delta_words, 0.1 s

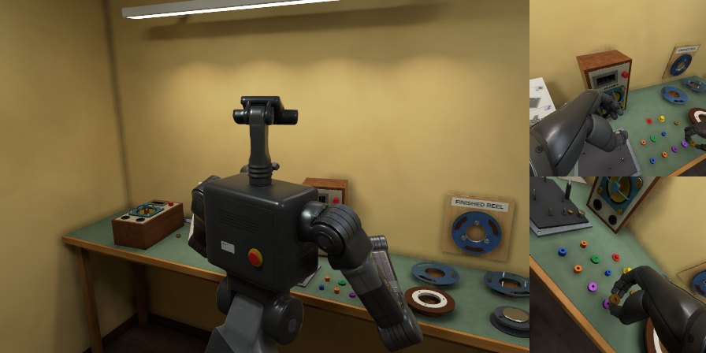R 347 763 1313, 1 100 1, 17 -1 98, 15, tips 15 33 124, 24 63 125, 6 63 125, -10 42 56, -22 42 51. L 106 539 1513, 55 79 -27, -49 4 -87, 30, tips 15 -25 124, 24 -70 125, 7 -69 125, -10 -40 66, -21 -39 60. Base. Camera 836, -1 26 96, 100 2 0

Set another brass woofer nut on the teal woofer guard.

R right 21 up 24 near 45 tipaway 0 close 15t501511497i499495499m500496498r500499500l500500500 L right 45 down 28 near 18 tipaway 4 cw 5 tipleft 3 open 1t500501500i500500500m500499500r500500500l500500500
